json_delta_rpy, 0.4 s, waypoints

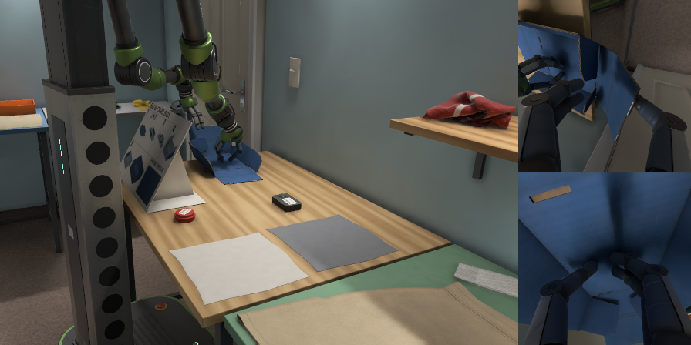R 498 185 22, 4 37 -93, -92 37 11, 17, tips 0 -18 145, 12 17 147, -12 17 146. L 486 398 110, 10 -46 -88, 21 88 -43, 59, tips 0 39 145, 12 -37 146, -12 -37 146. Base. Camera -481 -1243 537, 60 74 -32, 78 -62 3

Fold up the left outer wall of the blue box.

{"right": {"position": {"x": -3.7, "y": -4.8, "z": -12.8}, "rotation": {"roll": -0.4, "pitch": 0.7, "yaw": -0.1}, "grip": 0.23, "thumb": {"thumb_x": 0.0, "thumb_y": -12.0, "thumb_z": 3.6}, "index": {"index_x": 0.0, "index_y": -0.6, "index_z": 0.2}, "middle": {"middle_x": 0.0, "middle_y": 0.1, "middle_z": 0.0}}, "left": {"position": {"x": -4.4, "y": -23.6, "z": 18.6}, "rotation": {"roll": 0.5, "pitch": 2.3, "yaw": -1.2}, "grip": 0.46, "thumb": {"thumb_x": 0.0, "thumb_y": -2.1, "thumb_z": 0.0}, "index": {"index_x": 0.0, "index_y": -0.1, "index_z": 0.1}, "middle": {"middle_x": 0.0, "middle_y": 0.2, "middle_z": 0.1}}, "base": {"forward": 0.0, "left": 0.1, "turn_left": 0.0}}
